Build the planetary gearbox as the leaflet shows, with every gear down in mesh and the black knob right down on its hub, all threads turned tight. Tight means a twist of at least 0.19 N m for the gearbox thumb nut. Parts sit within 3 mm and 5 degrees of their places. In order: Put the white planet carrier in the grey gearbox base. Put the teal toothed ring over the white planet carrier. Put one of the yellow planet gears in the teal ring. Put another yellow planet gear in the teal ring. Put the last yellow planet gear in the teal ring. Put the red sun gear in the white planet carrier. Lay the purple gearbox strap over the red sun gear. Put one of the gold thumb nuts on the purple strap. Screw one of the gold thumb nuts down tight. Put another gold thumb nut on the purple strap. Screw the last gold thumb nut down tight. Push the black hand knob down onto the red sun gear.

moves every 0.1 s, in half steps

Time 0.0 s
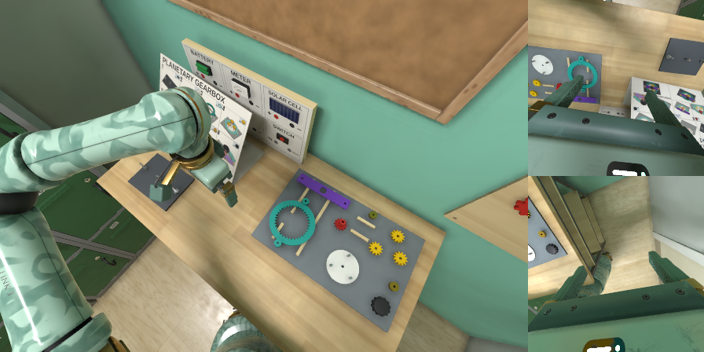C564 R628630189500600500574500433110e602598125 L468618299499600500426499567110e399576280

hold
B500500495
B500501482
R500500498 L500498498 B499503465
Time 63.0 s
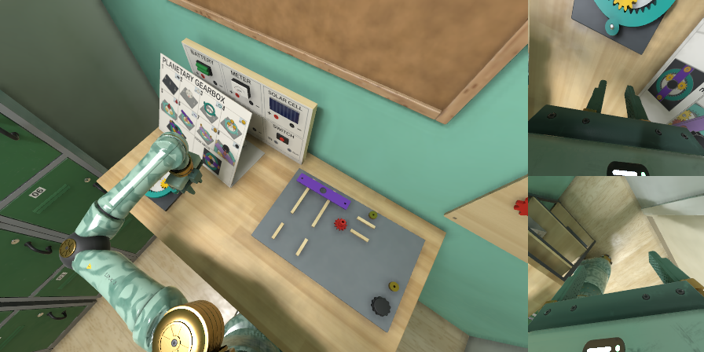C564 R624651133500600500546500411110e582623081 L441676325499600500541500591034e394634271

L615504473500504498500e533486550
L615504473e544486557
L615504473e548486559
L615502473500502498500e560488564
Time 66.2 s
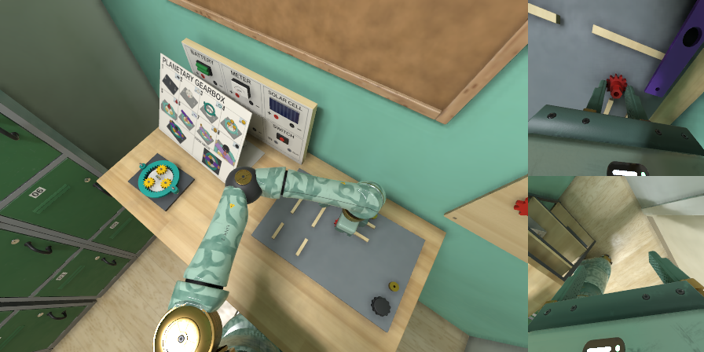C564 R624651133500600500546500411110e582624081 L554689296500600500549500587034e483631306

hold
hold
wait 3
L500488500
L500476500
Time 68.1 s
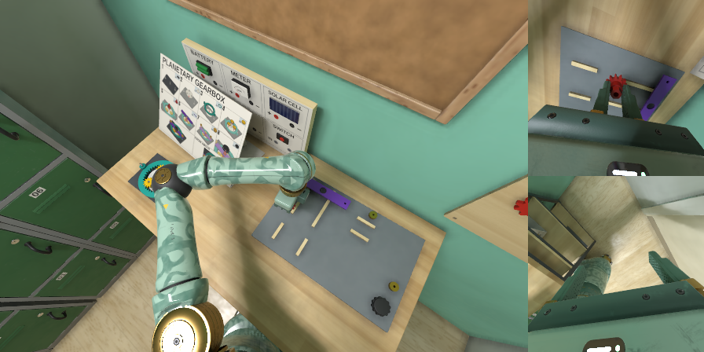C564 R624651133500600500546500411110e582624081 L510673309501600500550500587020e438626305

L390500531
L390500531
L390500531500502500500e413516451
L388500531e421520447
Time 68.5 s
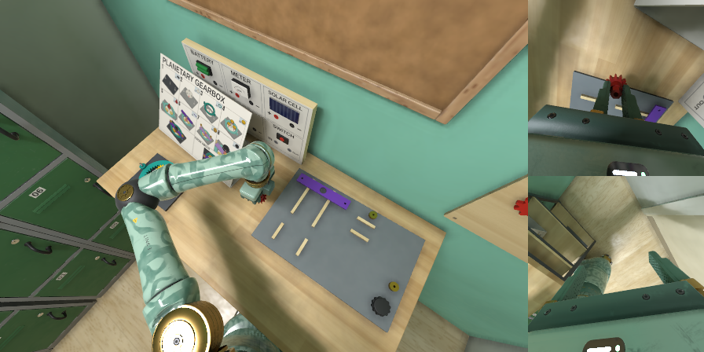C564 R624651133500600500546500411110e582624081 L487673315501600500550500586020e418629296

L390500531e426520444
L390500531500500502500e434516444
L390500531e443516445
L388500531e453516449
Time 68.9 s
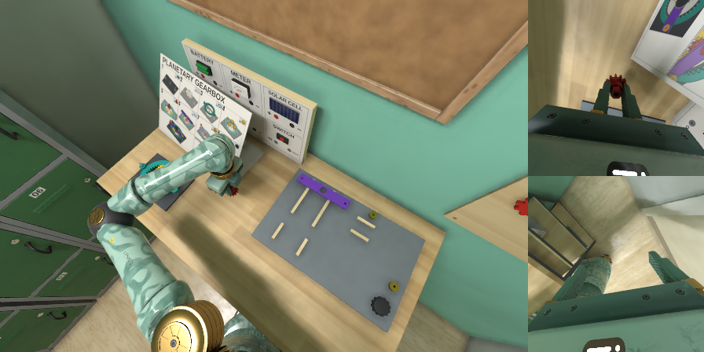C564 R624651133500600500546500411110e582623081 L465673322501600500551500586020e404633284

L390500529e459518450
L390502529e469520458
L392500531500502502500e474516462
L390500531e480518467
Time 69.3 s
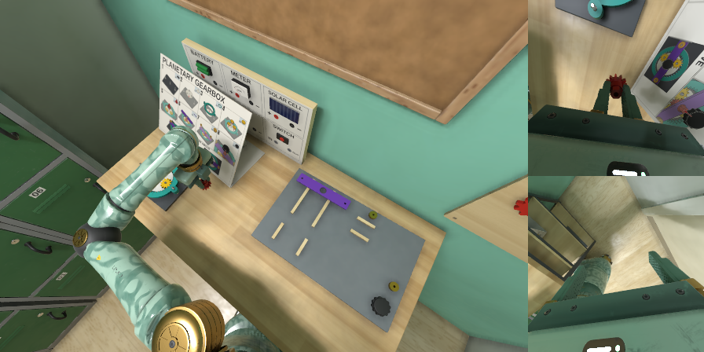C564 R624652133500600500546500411110e582624081 L442673328501600500551500586020e397637275

L390500529e484516473
L392500529e487508477
L392500531e491502485
L390502531
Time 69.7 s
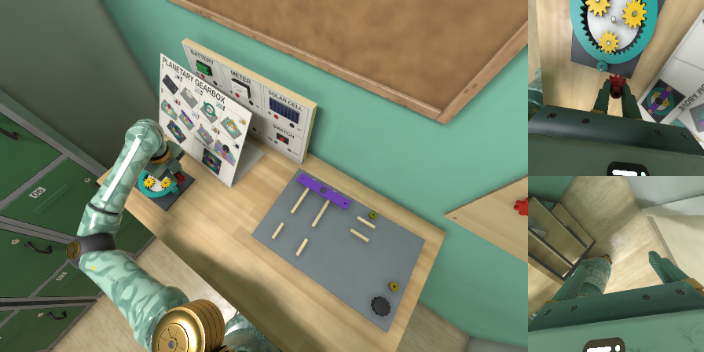C564 R624651133500600500546500411110e582624081 L420674335500600500552500586020e394639270

L396506528
L405510526e502500506
L429508518
L455504513
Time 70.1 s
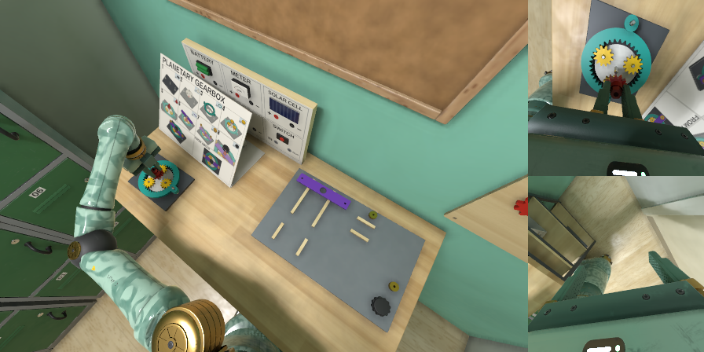C564 R624651133500600500546500411110e582623081 L401675340500600499552500586020e395639271

L478502505
L492500502500500500500
L498500500
hold
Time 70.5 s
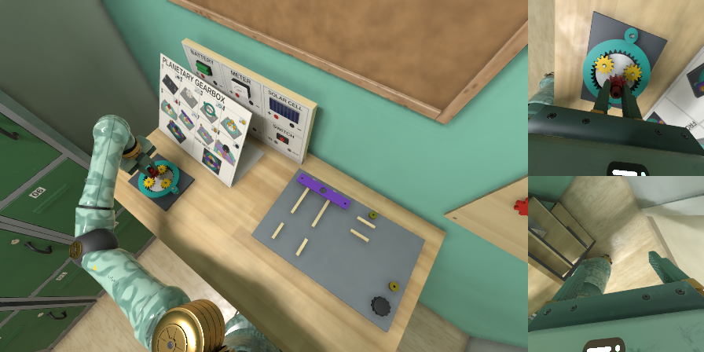C564 R624651133500600500546500411110e582624081 L398676341500600500552500586020e395640271

hold
hold
L500510500
L500522500
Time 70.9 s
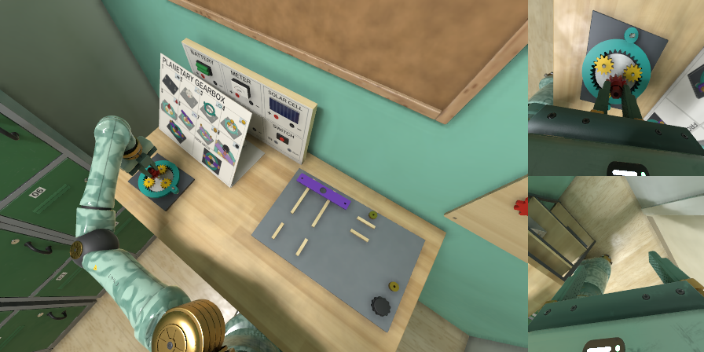C564 R624651133500600500546500411110e582623081 L398677341500600500551500586020e395640271

L500524500
L500520500
L500512500
hold
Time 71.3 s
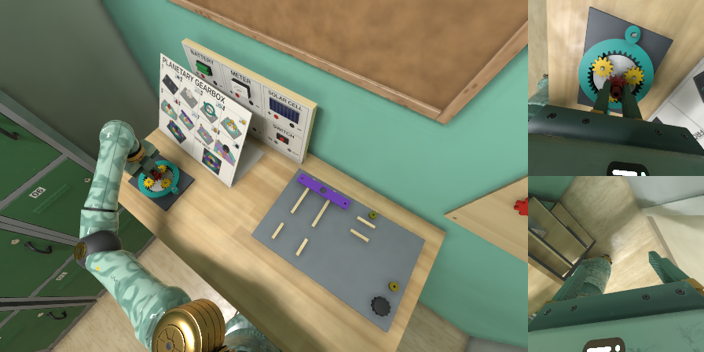C564 R624651133500600500546500411110e582624081 L398681341500600500551500586020e395643271

hold
hold
L500508500
L500518500
L500520500
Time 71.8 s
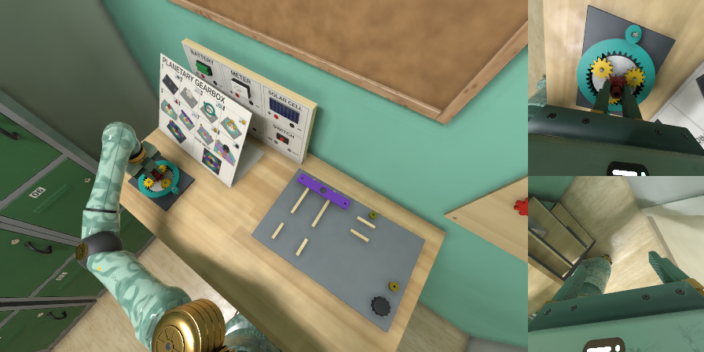C564 R624651133500600500546500411110e582624081 L399683341500600500552500586020e395644271

L498518498
L498510498e504516500
Le502508500
hold
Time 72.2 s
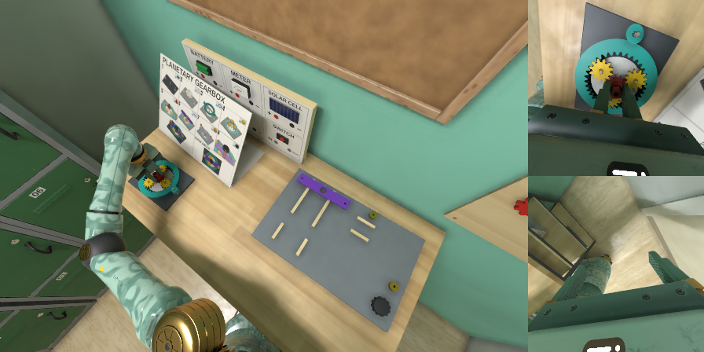C564 R624651133500600500546500411110e582624081 L398685341500600500552500586020e396646271

hold
L500502500500504500500
L500504500500510500500
L500506500500512500500
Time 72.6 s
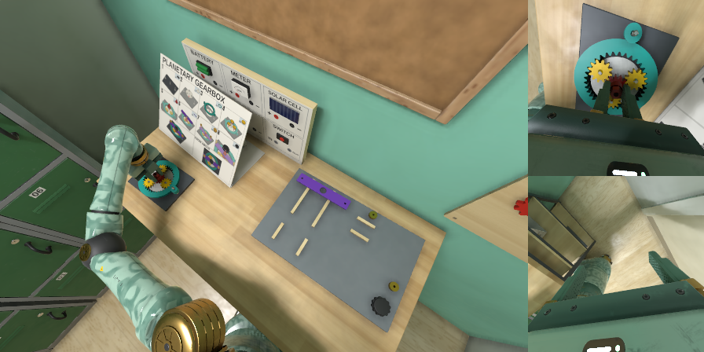C564 R624651133500600500546500411110e582623081 L399686341500600500554500584020e396646271

L498506498500512500510
hold
hold
L500500500
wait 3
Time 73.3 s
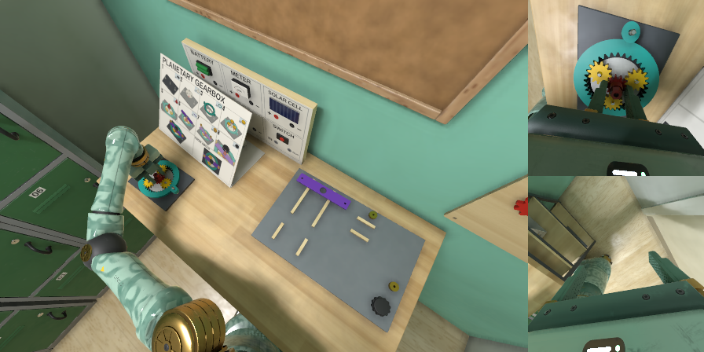C564 R624651133500600500546500411110e582623081 L398687341500600500559500581030e396647270

L500474500
L506448498500500500519
L531440488e490464497
L563448474e487468491
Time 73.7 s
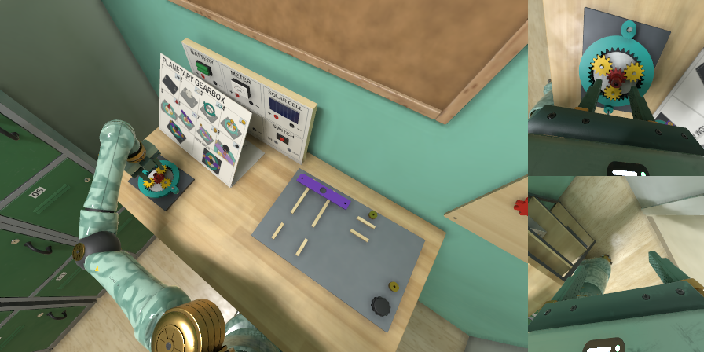C564 R624651133500600500546500411110e582623081 L401678340500600500559500581049e395642270

L586468465500500500500
L600488458
L603498456
L605500456e498484500
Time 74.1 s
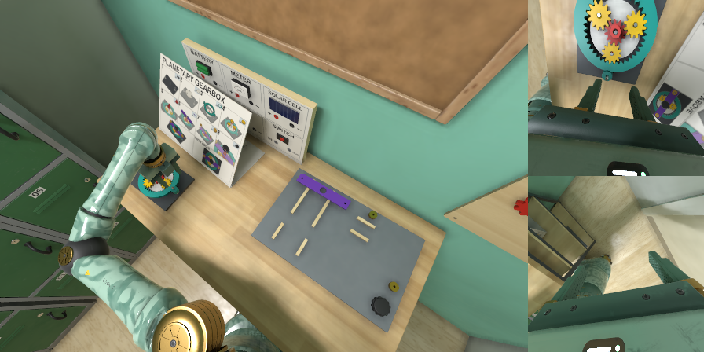C564 R624651133500600500546500411110e582624081 L421674332499600501559500581049e392636267

L607500453e502488508
L607500455e509484519
L608500457e514482527
L610502459e522482539
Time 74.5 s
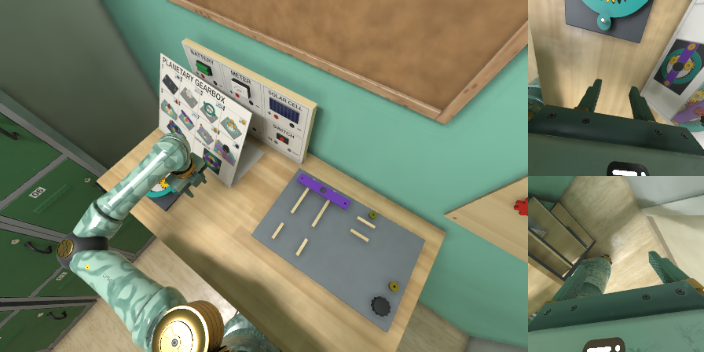C564 R624651133500600500546500411110e582623081 L443674322500600500559500581049e394633271

L610502465e531482548
L612502471e544484559
L615502479e554486567
L617504485e566488572
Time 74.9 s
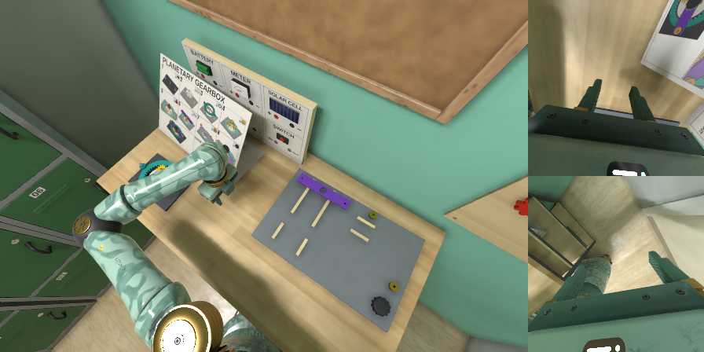C564 R624652133500600500546500411110e582624081 L466675316500600500559501581049e402629283

L618504493e579488573
L616506499e586494571
L615508507502498498500
L615506515
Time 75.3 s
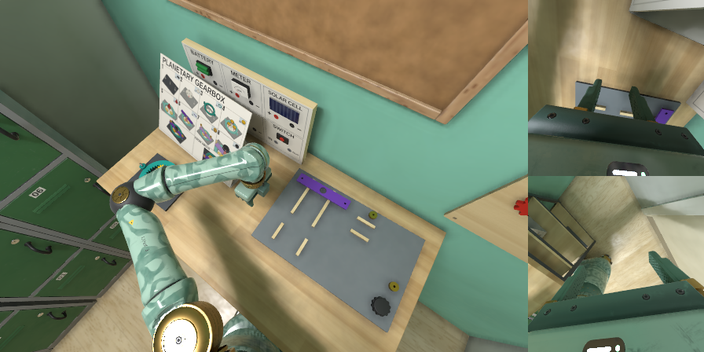C564 R624651133500600500546500411110e582623081 L487676315500600499559501581049e420628298

L613508517
L613508521
L613508521
L613506521
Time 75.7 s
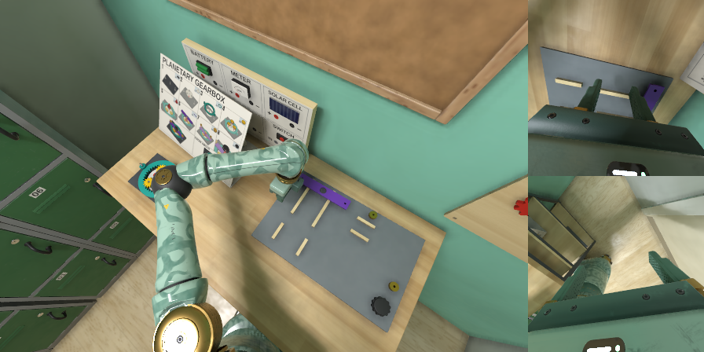C564 R624651133500600500546500411110e582624081 L514678319500600499558501581049e442628307

L613508521
L611510521e611498507
L601520520502500500500
L583530519
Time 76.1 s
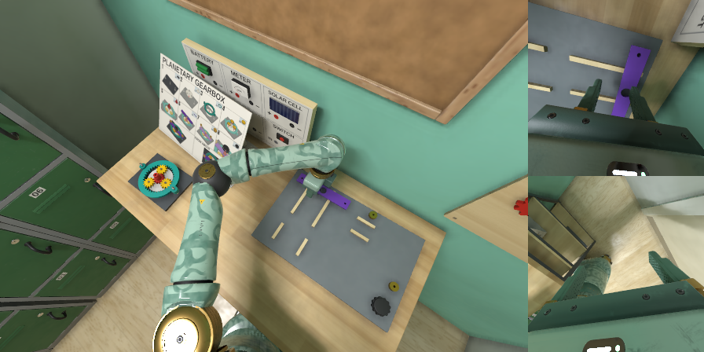C564 R624651133500600500546500411110e582623081 L536681324499600499558501581049e466628309

L549538511
L518534507
L502520504
hold
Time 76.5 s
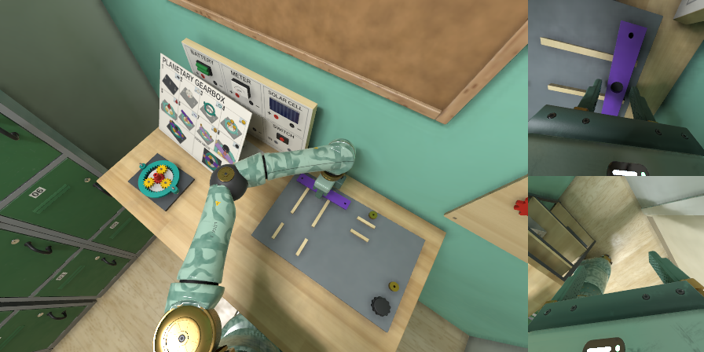C564 R624651133500600500546500411110e582623081 L543688325499600500558501581049e473631308

hold
hold
L500504500
L500510500
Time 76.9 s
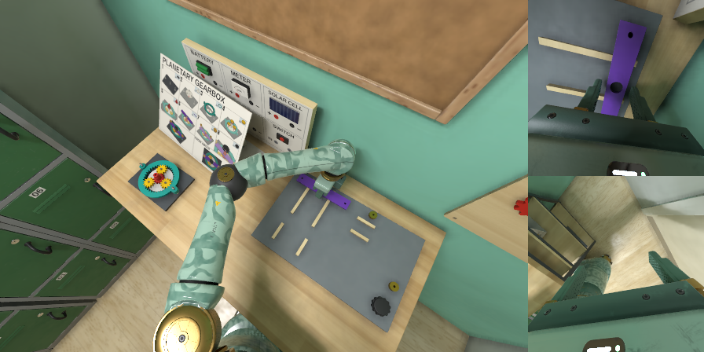C564 R624651133500600500546500411110e582623081 L543688325500600500558500581049e473631308

L502512498
L502508500
L500504500
hold
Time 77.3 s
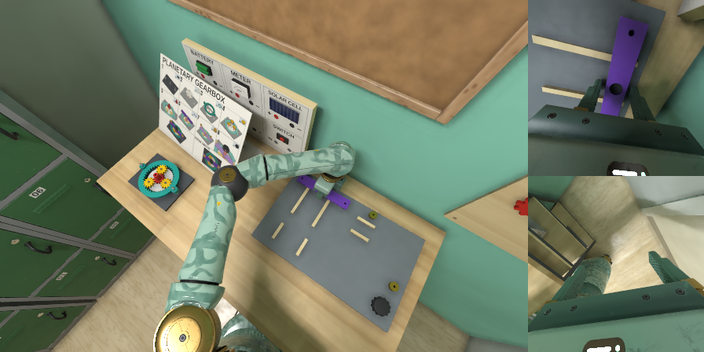C564 R624651133500600500546500411110e582623081 L544690325500600500558500581049e473632308

hold
L500498500500500500470
hold
hold
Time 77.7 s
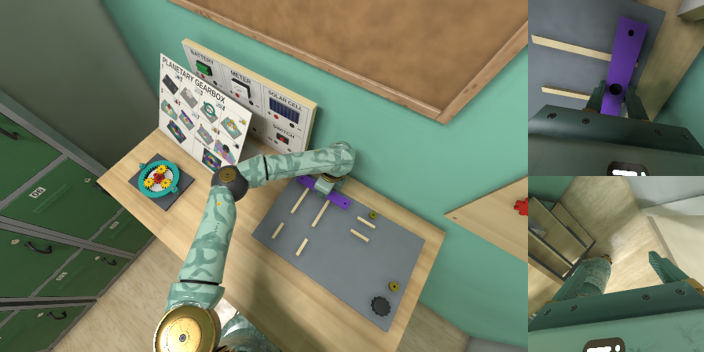C564 R624651133500600500546500411110e582623081 L544690325500600500558500581035e473632308

hold
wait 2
L498472498
L494444496
L469434490
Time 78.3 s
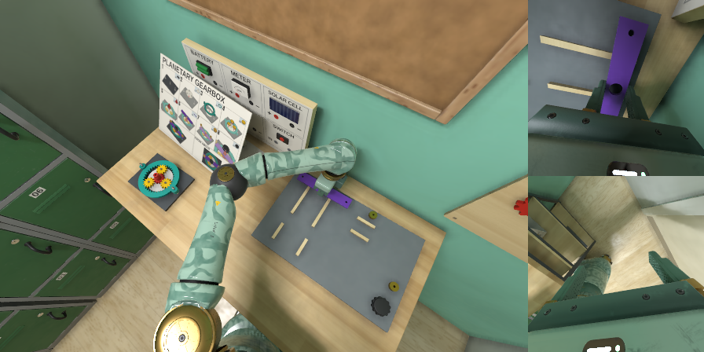C564 R624651133500600500546500411110e582623081 L543685325500600500558500581035e473630308

L439442482
L410464475
L394486470498500500500
L390498469
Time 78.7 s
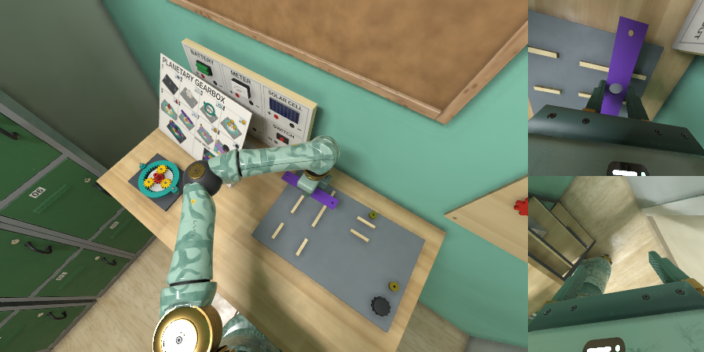C564 R624651133500600500546500411110e582623081 L527677320501600501558499581035e455627309

L388498469
L388498467
L388500467
L388500469
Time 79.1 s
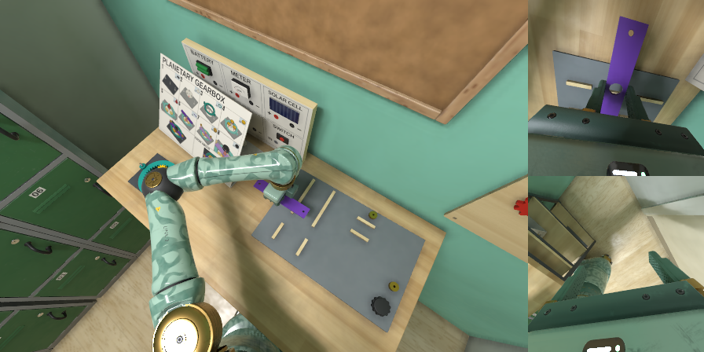C564 R624651133500600500546500411110e582623081 L504677314501600501558499581035e431627303

L386500473e397504448
L385500479e400510438
L383500485e401514428
L384500497e411512423
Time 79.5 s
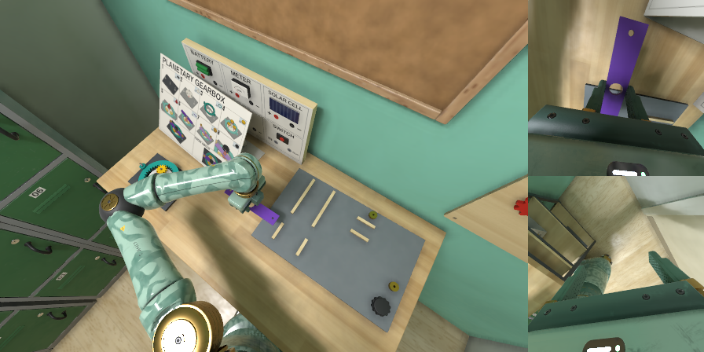C564 R624651133500600500546500411110e582624081 L480677309501600501558499581035e410629290

L384500507e421512421
L385500519e435514424
L386500529e448516429
L390500539e462518442
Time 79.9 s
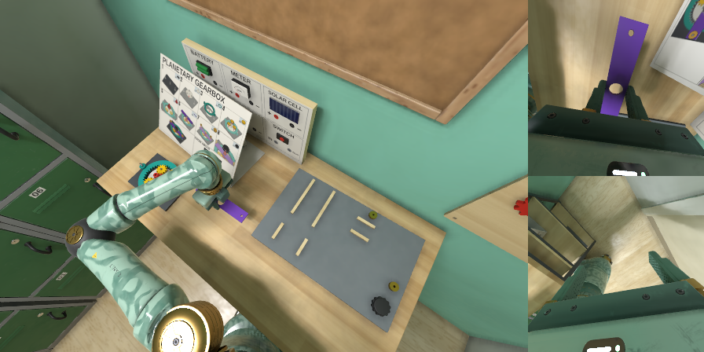C564 R624652133500600500546500411110e582624081 L457677313501600500558500581035e396632274

L393500549e475518457
L395500554e486518473
L399500558e493518484
L399500560e500516496
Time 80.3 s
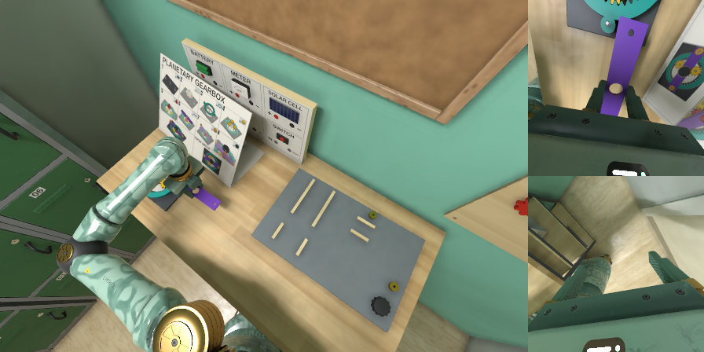C564 R624651133500600500546500411110e582624081 L436677324501600500558500581035e392636267

L400500562500500502500e504516504
L399500560e509516511
L401502556e513516519
L400506542e511518513
